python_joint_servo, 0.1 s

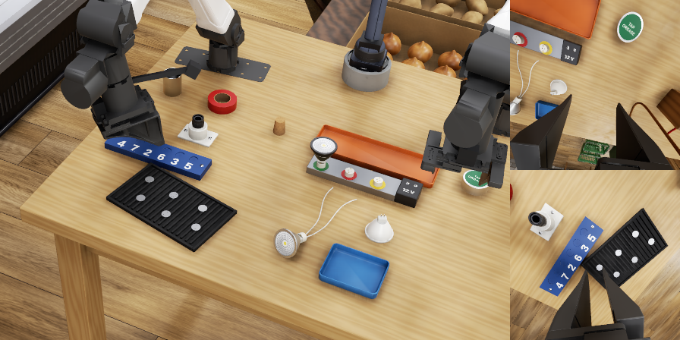R joints -10 33 70 79 78 40, 437 -300 93, -1 21 -98, 76 64 13, 25. L joints 13 21 78 77 90 12, 389 216 125, 7 -2 -100, 1 100 -2, 75. Camera 1507 140 1054, -72 -18 -67, -28 96 6
right.servo_j([-0.167, 0.581, 1.229, 1.380, 1.362, 0.692])
right.gripper.move(0.025)
left.servo_j([0.223, 0.363, 1.368, 1.340, 1.571, 0.217])
left.gripper.move(0.075)

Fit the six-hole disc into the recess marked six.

right.servo_j([-0.192, 0.582, 1.276, 1.334, 1.314, 0.854])
